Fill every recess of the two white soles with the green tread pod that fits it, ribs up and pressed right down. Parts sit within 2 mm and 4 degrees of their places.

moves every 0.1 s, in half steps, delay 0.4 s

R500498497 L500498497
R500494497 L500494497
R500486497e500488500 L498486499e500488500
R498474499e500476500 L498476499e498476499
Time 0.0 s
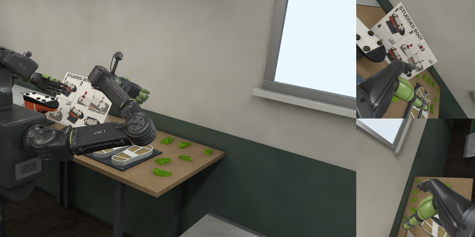C517 R461591637509519598589542483096t515488623i521606624m504606625r487607622l472604602e476603543 L362615715598516488496457410096t515512623i521394624m504394625r487393622l472396602e276658673

R498464499e500466500 L500464500e500466500
R498456499e499460502 L501456498e503458503
R500448497e499456502 L500448497e502454504
R500454497e499460502 L500452497e502458501
R500460497e500462500 L498458499e500460500
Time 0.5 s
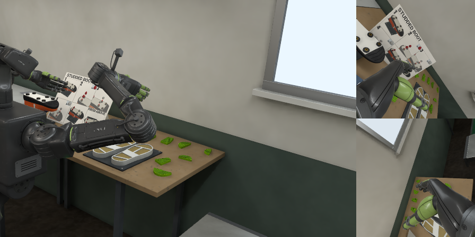C517 R461587637509520598589542483096t515488623i521606624m504606625r487607622l472604602e476601543 L362611715598516488496457410096t515512623i521394624m504394625r487393622l472396602e276655673

R500460500e500462500 L498460499e500462500
R500460497e500462500 L498462499e500464500
R500460497e500462500 L500460497e500462500
R500462497e500462500 L500460497e498462499
R500460497e500460500 L500458497e500460500
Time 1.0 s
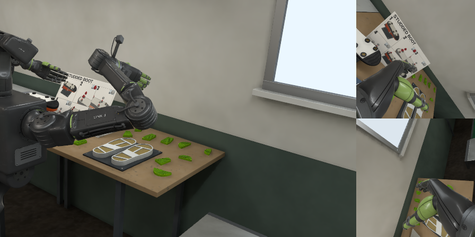C517 R461575637509520598589542483096t515488623i521606624m504606625r487607622l472604602e476589543 L362599715598516488496457410096t515512623i521394624m504394625r487393622l472396602e277643674

R500458497e500460500 L500458497e500460500
R500458497e500460500 L500456497e500460500
R497460497e500460500 L498460496e498462499
R497458497e500460500 L497458497e500462500
R500462497e500464500 L498462499e500464500
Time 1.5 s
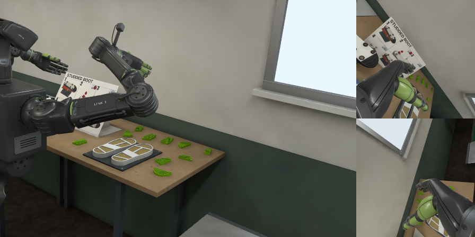C517 R461564637509520598589542483096t515488623i521606624m504606625r487607622l472604602e476578543 L362588715598516488496457410096t515512623i521394624m504394625r487393622l472396602e277633674

R500462497e500464500 L500462497e500464500
R500462497e500464500 L500462497e500464500
R500464497e500466500 L500464497e501466498
R500474497e503468497 L500472497e498472493
R498486496e503480497 L500484497e497482495
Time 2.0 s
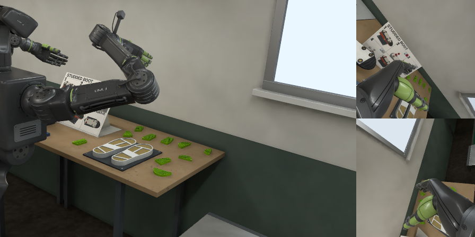C517 R461553637509520598589542483096t515488623i521606624m504606625r487607622l472604602e476567543 L362577715598516488496457410096t515512623i521394624m504394625r487393622l472396602e277622674

R498494496
hold
hold
hold
hold
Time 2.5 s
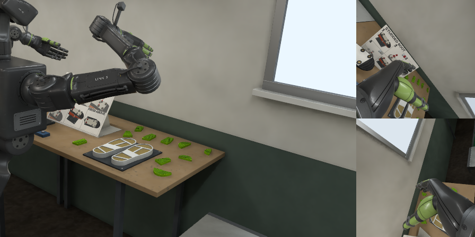C517 R461547637509520598589542483096t515488623i521606624m504606625r487607622l472604602e476559543 L362571715598516488496457410096t515512623i521394624m504394625r487393622l472396602e276614673

hold
Ri501500500r500492501l500499501
Ri502500500m501500500r500462496l502480507
Rm502500500r502437471l505448498
Rr502447450l507438471
Ri501500500r502474452l505459452
Rr501496473l502487464
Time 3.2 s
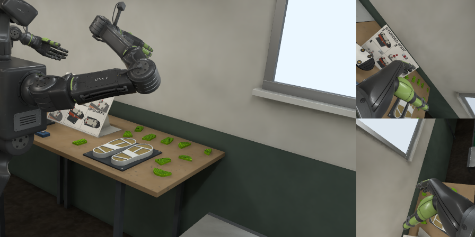C517 R461547637509520598589542483096t515488623i522605624m504606625r487601622l472603603e476559543 L362571715598516488496457410096t515512623i521394624m504394625r487393622l472396602e276614673

Rl500500483
hold
R500500510499498504500t500511501i500485501m500488500r500500499l501501497
R499504533500496513500t500512501
R496508559499494523500t500514501i500488500m500488500
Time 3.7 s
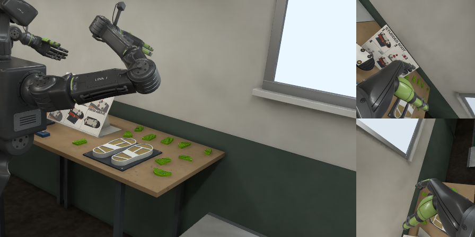C517 R461547637509520598589542483096t515488623i524605624m506606625r490540568l478538564e476559543 L362571715598516488496457410096t515512623i521394624m504394625r487393622l472396602e276614673

R489516582500492534500t500511500m500489500
R481522596501490543500t500506500i500495500m500495500
R473526602503486549500t500505500m500495500
R464528603505486556500t500504500i500497500m500499500r500500499l500500499
R457530602506488562500t500511500i500495500m500495499r500500497l500500498
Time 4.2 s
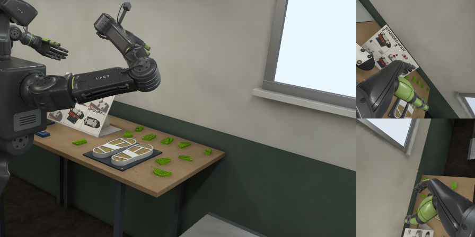C517 R460549647503521598583554486075t515502624i524590625m506593625r490540566l479539560e476559548 L362570715598516488496457410096t515512623i521394624m504394625r487393622l472396602e276614673

R451528600509488567500t500503500i500498500m500498500r500500499l500500499e485526571
R447524599511490574500t500498500i500501500r500500501e483536571
R448518592510492579500l500500501e480546572
R450512583512496580500
R456504575512498583500
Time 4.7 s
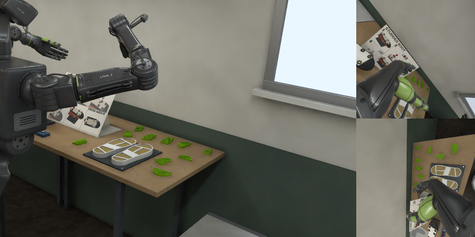C517 R451557677483512598545589497057t515513625i524584625m506585625r490540565l479539559e474562569 L362571715598516488496457410096t515512623i521394624m504394625r487393622l472396602e276614673

R464496569512502583500t500499500
R475492562511504581500
R483490556511506581500
R496488549511510581500
R507486545508512582500
